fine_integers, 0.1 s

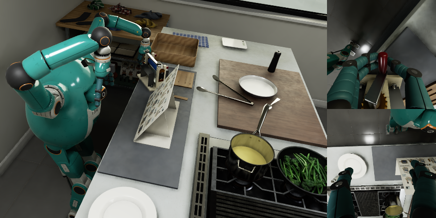R 278 -264 406, 0 0 -100, 0 100 0, 126, tips 0 -75 146, 12 74 147, -12 74 147. L 278 617 48, 3 -5 -100, 81 58 0, 14, tips 0 18 146, 12 -14 145, -12 -13 145. Base. Camera 591 -1150 1078, -6 78 -62, 98 16 10
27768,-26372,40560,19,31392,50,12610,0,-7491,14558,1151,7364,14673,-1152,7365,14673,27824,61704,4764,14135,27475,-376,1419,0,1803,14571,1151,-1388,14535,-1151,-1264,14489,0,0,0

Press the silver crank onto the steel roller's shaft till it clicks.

27760,-26499,40510,20,31392,63,12610,0,-7487,14560,1152,7360,14675,-1151,7360,14675,27250,61131,4991,14136,27451,-329,89,0,1477,14428,1152,-1543,14587,-1152,-1443,14577,-2,-6,0
